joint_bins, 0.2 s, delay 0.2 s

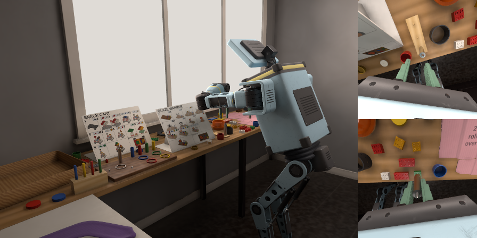R joints 113 68 -91 113 -91 88 -146, 449 -351 141, 0 1 -100, 19 -98 -1, 19. L joints 105 9 -79 91 82 -100 50, 461 -23 157, -1 0 -100, -52 -85 0, 36. Torso joints 429. Base. Camera -703 1503 584, 71 -66 -22, -69 -73 -4

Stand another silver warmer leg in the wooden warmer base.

128 128 128 128 128 128 128 26 128 127 128 128 128 128 129 84 128 128 128 128
